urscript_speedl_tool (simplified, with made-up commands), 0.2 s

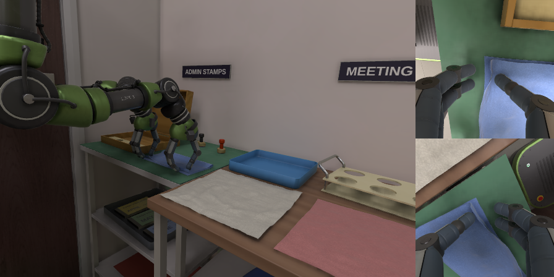R -69 245 714, -2 100 -1, -90 -2 -43, 26, tips 0 -22 145, 12 21 147, -12 21 147. L -218 244 839, -1 100 -2, 64 2 77, 26, tips 0 22 146, 12 -21 147, -12 -21 147. Camera 1052, 1 21 98, 100 -5 0

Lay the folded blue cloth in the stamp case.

right: speedl(in_tool([-0.004, -0.008, -0.093, 0.00, 0.00, 0.00]), a=5)
right: rq_move(202)
right: set_thumb([0.000, 0.000, 0.000])
right: set_index([0.000, 0.000, 0.000])
right: set_middle([0.000, 0.000, 0.000])
left: speedl(in_tool([-0.001, 0.004, -0.094, 0.00, 0.00, 0.00]), a=5)
left: rq_move(202)
left: set_thumb([0.000, 0.000, 0.000])
left: set_index([0.000, 0.000, 0.000])
left: set_middle([0.000, 0.000, 0.000])
